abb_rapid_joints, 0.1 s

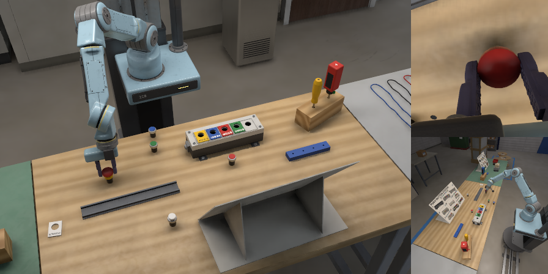R joints 39 47 23 90 -28 33 -14, 642 -246 51, 34 -3 -94, -8 -100 1, 36. Torso joints 507. Base. Camera 1671 -256 1170, -67 22 -70, 33 95 -2
MoveAbsJ [39.0,46.5,22.5,90.0,-28.3,32.6,-13.6], vmax, fine, tool0;
g_MoveTo 36.2;
Set_torso [507.3];
Set_base [0.0,0.0,0.0];

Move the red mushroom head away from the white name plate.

g_MoveTo 51.4;
Set_base [0.0,0.2,0.0];
